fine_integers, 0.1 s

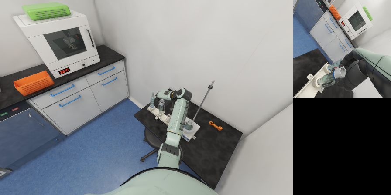R 722 161 184, 29 8 -95, 24 96 16, 34, tips 20 28 149, 30 81 150, 8 82 150, -13 48 73. Base. Camera 105 31 883, 64 27 -72, 39 -92 0
72178,16092,18426,3824,28275,1742,3402,1961,2847,14861,3040,8091,14960,811,8225,14967,-1348,4839,7301,0,0,0

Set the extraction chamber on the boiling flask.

71985,14895,21606,4015,28241,1716,1902,2065,4313,14566,2946,7409,14781,793,7597,14770,-1349,4949,7025,1,0,0
